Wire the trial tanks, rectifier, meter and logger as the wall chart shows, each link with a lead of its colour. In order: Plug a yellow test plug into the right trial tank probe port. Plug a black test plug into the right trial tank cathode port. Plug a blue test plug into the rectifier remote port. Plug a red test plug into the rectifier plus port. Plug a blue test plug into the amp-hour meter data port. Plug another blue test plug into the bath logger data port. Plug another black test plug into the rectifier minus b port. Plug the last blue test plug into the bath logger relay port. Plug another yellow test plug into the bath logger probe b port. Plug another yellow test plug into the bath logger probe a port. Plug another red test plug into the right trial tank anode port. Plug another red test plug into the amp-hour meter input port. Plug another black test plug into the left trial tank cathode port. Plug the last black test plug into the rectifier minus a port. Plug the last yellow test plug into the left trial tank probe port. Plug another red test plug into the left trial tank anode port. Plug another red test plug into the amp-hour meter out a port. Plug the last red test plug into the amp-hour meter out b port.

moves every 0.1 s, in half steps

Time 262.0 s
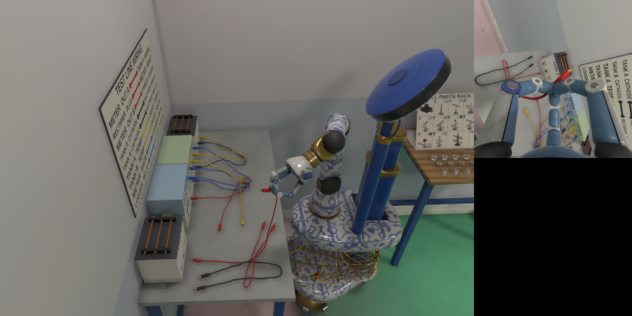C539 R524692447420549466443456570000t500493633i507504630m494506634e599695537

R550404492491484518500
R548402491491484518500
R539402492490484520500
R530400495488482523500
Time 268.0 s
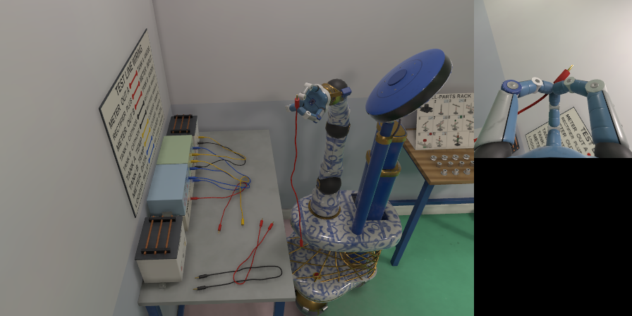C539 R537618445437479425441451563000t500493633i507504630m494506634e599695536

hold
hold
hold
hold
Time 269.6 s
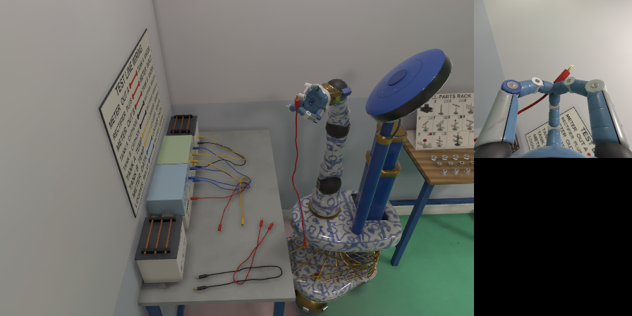C539 R537618445437479425441451563000t500493633i507504630m494506634e599695536

hold
hold
hold
hold
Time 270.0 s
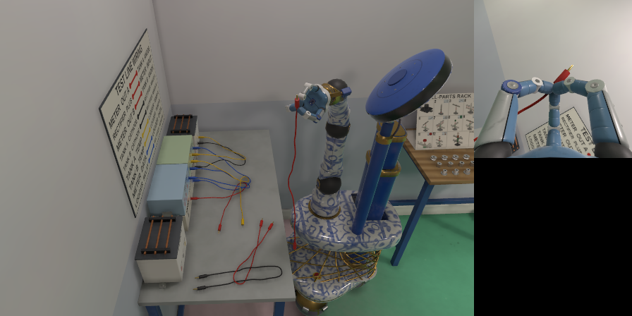C539 R537618445437479425441451563000t500493633i507504630m494506634e599695536

hold
hold
hold
hold
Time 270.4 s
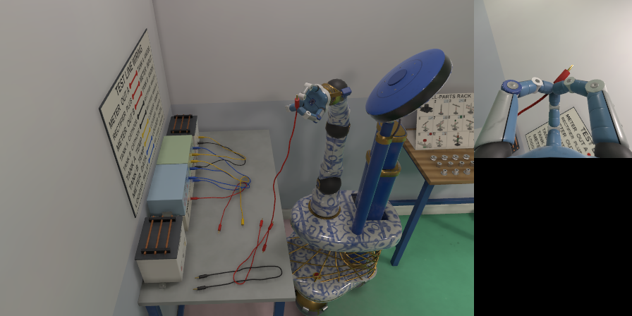C539 R537618445437479425441451563000t500493633i507504630m494506634e599695536

hold
hold
hold
hold
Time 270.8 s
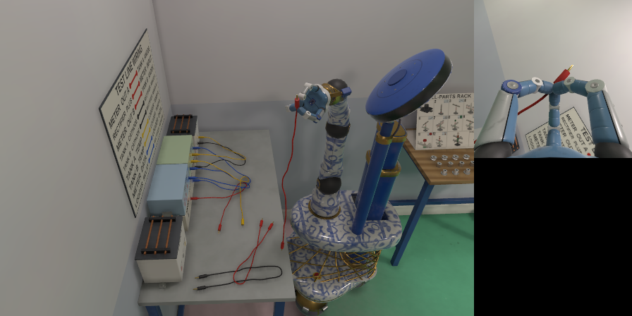C539 R537618445437479425441451563000t500493633i507504630m494506634e599695536

hold
hold
hold
hold
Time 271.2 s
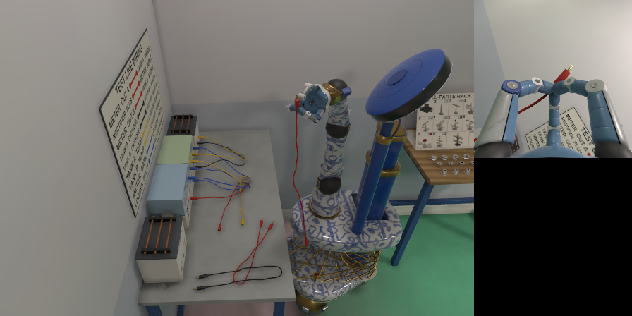C539 R537618445437479425441451563000t500493633i507504630m494506634e599695536

hold
hold
hold
hold
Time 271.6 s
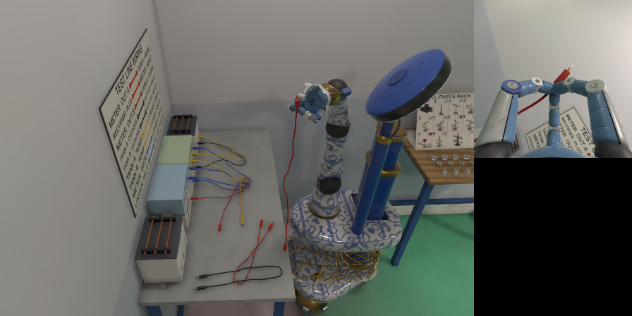C539 R537618445437479425441451563000t500493633i507504630m494506634e599695536

hold
hold
hold
hold
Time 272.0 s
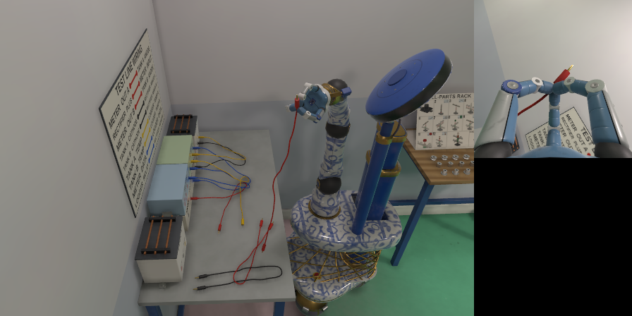C539 R537618445437479425441451563000t500493633i507504630m494506634e599695536

hold
hold
hold
hold
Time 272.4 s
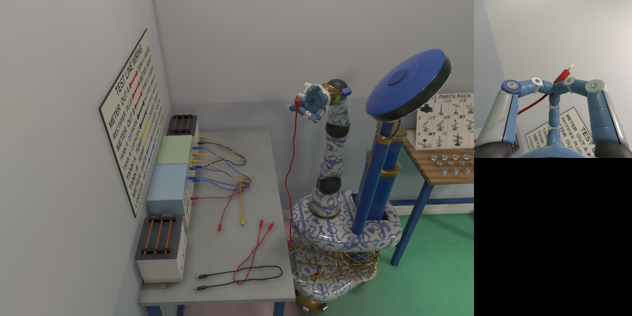C539 R537618445437479425441451563000t500493633i507504630m494506634e599695536

hold
hold
hold
hold
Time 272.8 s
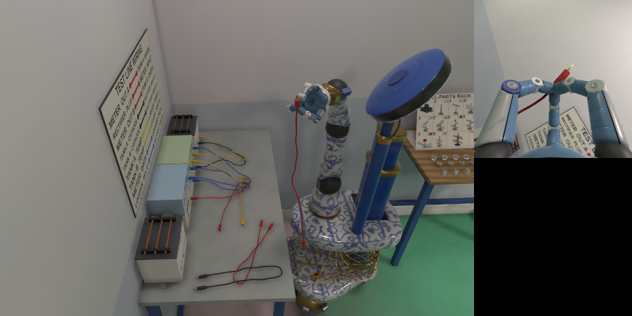C539 R537618445437479425441451563000t500493633i507504630m494506634e599695536

hold
hold
hold
hold
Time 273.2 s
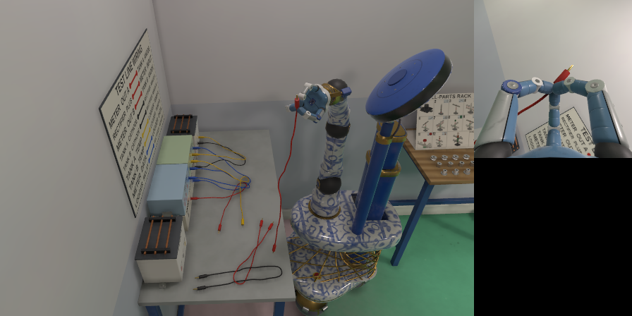C539 R537618445437479425441451563000t500493633i507504630m494506634e599695536

hold
hold
hold
hold
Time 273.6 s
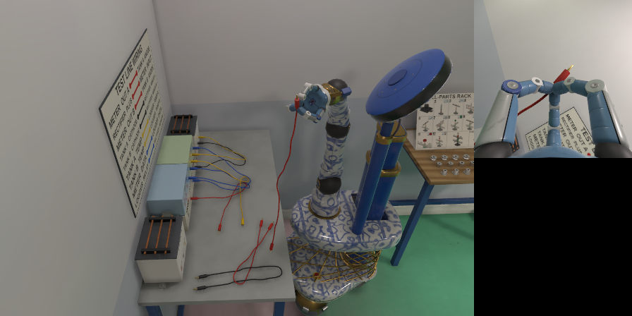C539 R537618445437479425441451563000t500493633i507504630m494506634e599695536

hold
hold
hold
hold
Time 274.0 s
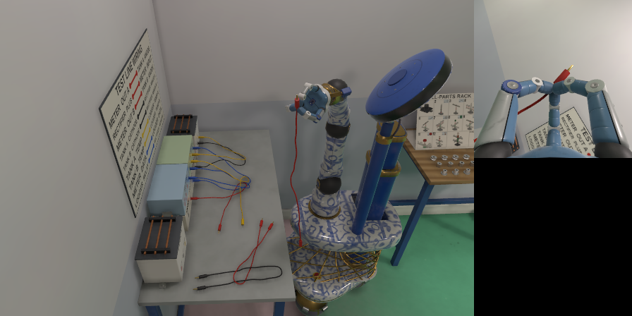C539 R537618445437479425441451563000t500493633i507504630m494506634e599695536

hold
hold
hold
hold
